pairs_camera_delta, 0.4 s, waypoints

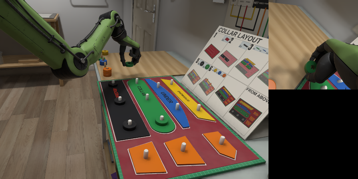R -24 -128 936, -3 89 46, 84 -22 49, 33, tips 15 22 124, 23 70 125, 6 70 126, -10 43 56. Base. Camera 397, 3 -89 -45

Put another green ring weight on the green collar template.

position x=-1 y=-1 z=+1 rotation rx=-0.1 ry=-0.5 rz=-0.1 grip=-15 thumb thumb_x=+1 thumb_y=+13 thumb_z=-3 index index_x=-1 index_y=-6 index_z=-2 middle middle_x=+0 middle_y=-6 middle_z=-2 ring ring_x=+0 ring_y=+0 ring_z=+0 | base forward=-49 left=+5 turn_left=-11.8
